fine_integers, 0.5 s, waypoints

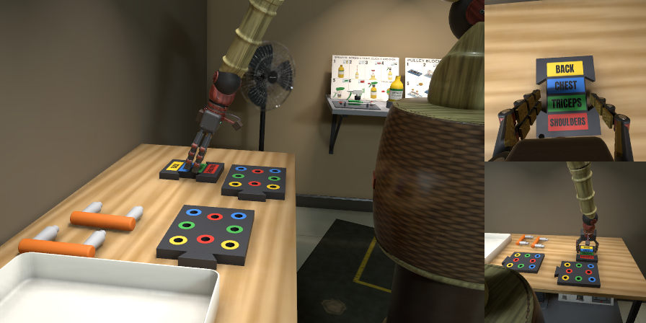R 732 -195 43, 34 4 -94, 11 -99 0, 103. Base. Camera 278 953 444, 24 -92 -31, -96 -27 3
73205,-19523,4287,-30664,-1755,-5340,10345,0,0,0

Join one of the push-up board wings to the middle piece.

68242,-16580,7262,-31461,1719,-6397,9040,4,7,0
